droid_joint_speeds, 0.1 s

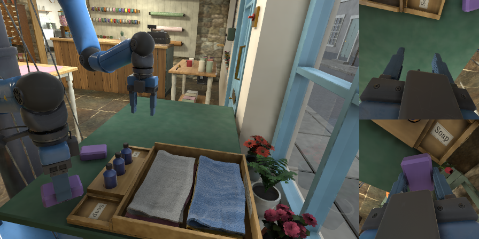R joints 23 -1 107 0 -106 -67, 397 -348 843, 0 0 -100, 70 -71 0, 54. L joints -29 18 94 0 -113 -61, 477 -8 912, 0 0 -100, -100 0 0, 60. Torso joints 717. Base. Camera 706 -673 1189, -13 91 -40, 98 17 6

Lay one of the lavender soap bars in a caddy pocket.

[-0.02, 0.13, -0.15, 0.01, 0.01, 0.74, 0.47, 0.31, -0.22, 0.30, -0.04, -0.08, -0.33, 0.32, 0.000, 0.000, 0.000, 0.00]
